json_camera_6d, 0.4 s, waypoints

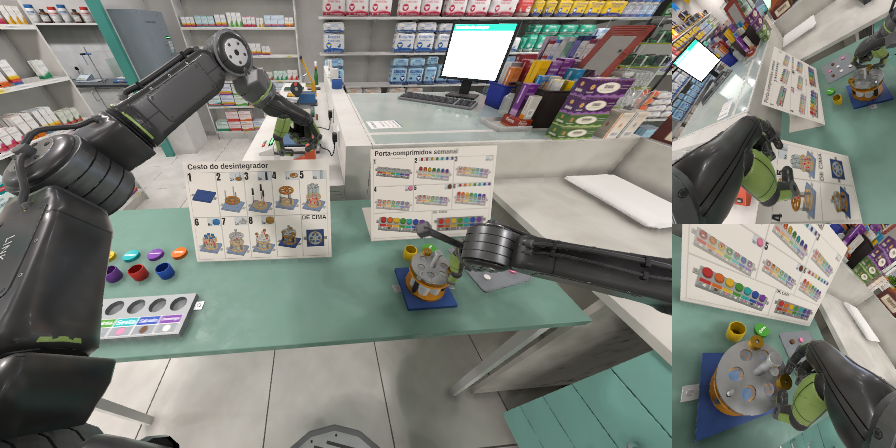R 286 122 556, 0 75 66, 55 -55 63, 13, tips 15 28 107, 18 65 109, 7 46 63, -10 43 56, -22 41 51. L -88 -168 545, 1 76 65, -87 32 -37, 16, tips 17 -25 107, 17 -69 108, 7 -44 74, -10 -41 66, -21 -39 60. Base. Camera 551, 0 -76 -65
{"right": {"position": [0.286, 0.122, 0.556], "rotation": [-0.836, -0.360, 0.415, 0.549, -0.550, 0.629], "gripper": 0.013, "thumb": [0.015, 0.028, 0.107], "index": [0.018, 0.065, 0.109], "middle": [0.007, 0.046, 0.063], "ring": [-0.010, 0.043, 0.056], "little": [-0.022, 0.041, 0.051]}, "left": {"position": [-0.088, -0.168, 0.545], "rotation": [0.489, 0.567, -0.663, -0.873, 0.322, -0.367], "gripper": 0.016, "thumb": [0.017, -0.025, 0.107], "index": [0.017, -0.069, 0.108], "middle": [0.007, -0.044, 0.074], "ring": [-0.010, -0.041, 0.066], "little": [-0.021, -0.039, 0.060]}, "base": [0.000, 0.000, 0.000]}

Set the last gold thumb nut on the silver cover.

{"right": {"position": [0.286, 0.121, 0.556], "rotation": [-0.834, -0.361, 0.417, 0.551, -0.549, 0.628], "gripper": 0.018, "thumb": [0.016, 0.024, 0.106], "index": [0.017, 0.070, 0.107], "middle": [0.007, 0.044, 0.072], "ring": [-0.010, 0.041, 0.063], "little": [-0.021, 0.040, 0.057]}, "left": {"position": [-0.088, -0.168, 0.545], "rotation": [0.489, 0.567, -0.663, -0.872, 0.322, -0.367], "gripper": 0.016, "thumb": [0.016, -0.025, 0.107], "index": [0.017, -0.068, 0.108], "middle": [0.007, -0.044, 0.073], "ring": [-0.010, -0.040, 0.066], "little": [-0.021, -0.039, 0.060]}, "base": [0.000, 0.000, 0.000]}
